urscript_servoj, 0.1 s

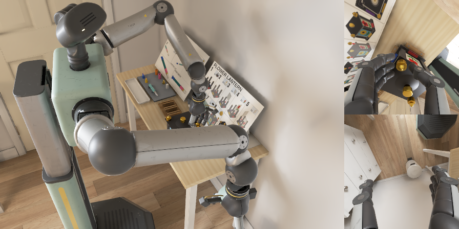R joints -5 127 -3 105 -70 33 22, 413 -531 354, 0 0 -100, 0 100 0, 126, tips 0 -75 145, 23 74 147, 0 74 147, -23 74 147. L joints 111 13 -130 101 -53 13 -146, 514 80 151, 1 1 -100, -78 -63 -2, 31, tips 0 25 145, 23 -23 146, 0 -24 146, -23 -23 146. Torso joints 759. Base. Camera 135 -968 1209, 18 72 -67, 97 -24 0
servoj([-0.0893, 2.2169, -0.0585, 1.8343, -1.2205, 0.5752, 0.3794]) # right
rq_move(0) # right
set_thumb([0.000, -0.075, 0.145]) # right
set_index([0.023, 0.074, 0.147]) # right
set_middle([0.000, 0.074, 0.147]) # right
set_ring([-0.023, 0.074, 0.147]) # right
servoj([1.9432, 0.2328, -2.2693, 1.7661, -0.9191, 0.2291, -2.5453]) # left
rq_move(192) # left
set_thumb([0.000, 0.025, 0.145]) # left
set_index([0.023, -0.023, 0.146]) # left
set_middle([0.000, -0.024, 0.146]) # left
set_ring([-0.023, -0.023, 0.146]) # left
set_torso([0.759])
set_base([0.000, 0.000, 0.0000])

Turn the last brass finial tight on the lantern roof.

servoj([1.9200, 0.2477, -2.2262, 1.7559, -0.9694, 0.2212, -2.3114]) # left
set_base([0.000, 0.000, -0.0002])
